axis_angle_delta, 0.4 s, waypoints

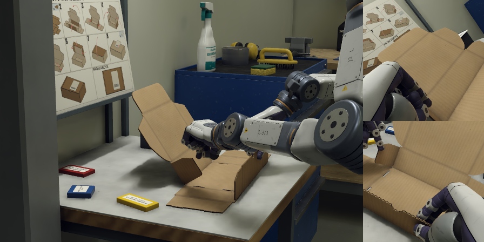R 369 -47 55, -7 41 -91, 98 19 1, 0, tips 16 40 124, 22 52 126, 4 52 124, -12 49 122, -28 50 109. L 460 128 87, 47 -33 -82, -66 48 -58, 0, tips 21 -44 80, 17 -48 124, 6 -43 74, -10 -41 66, -22 -39 59. Base. Camera -64 1410 477, 40 -89 -22, -91 -41 1

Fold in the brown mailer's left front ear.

right position: -0.1 0.0 -0.6; rotation: -0.87 0.48 -0.12 0.5; gripper: 0.0; thumb: -0.3 2.7 -1.3; index: -0.3 -1.9 -0.9; middle: 0.0 -0.2 -0.1; ring: 0.1 -0.6 -0.3; little: 0.0 0.0 0.0
left position: -0.8 0.6 0.0; thumb: 0.0 0.1 0.0; index: 0.0 -0.1 0.0; middle: 0.0 0.0 0.0; little: 0.0 0.0 0.0
base: 0.0 0.0 0.0
